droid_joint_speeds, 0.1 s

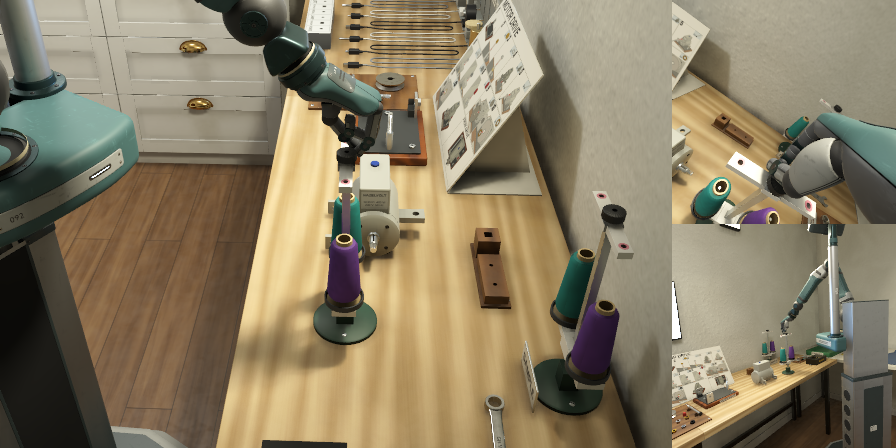R joints -39 12 127 3 12, 427 324 324, -5 11 -99, 87 49 1, 0, tips 27 48 118, 16 55 123, 6 45 63. Torso joints 762. Base. Camera 914 -403 848, -46 65 -60, 82 58 0

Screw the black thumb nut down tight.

[-0.03, -0.01, 0.00, 0.00, 0.02, 1.00, -0.020, -0.070, 0.031, -0.019, 0.075, 0.039, 0.000, -0.001, 0.020, 0.000, 0.001, 0.000, -0.01]
